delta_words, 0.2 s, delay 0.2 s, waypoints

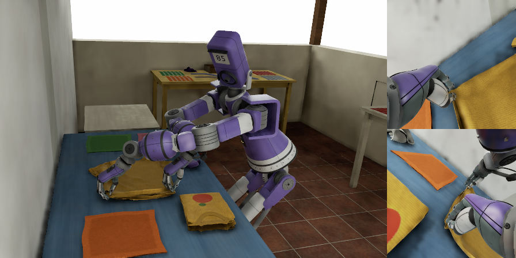R -52 726 1322, 0 100 0, -92 0 -40, 0, tips 16 50 120, 23 55 125, 4 56 124, -13 52 121. L -313 726 1251, 0 100 0, 96 0 27, 0, tips 17 -46 121, 23 -59 125, 4 -54 124, -12 -53 122. Base. Camera 1560, 1 32 95, 100 -5 0

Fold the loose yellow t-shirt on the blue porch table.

R down 9 cw 1t502514493i498486494m500494497r500501501 L down 9 tipaway 0t501484492i498516493m500504498r500499500 B500500500
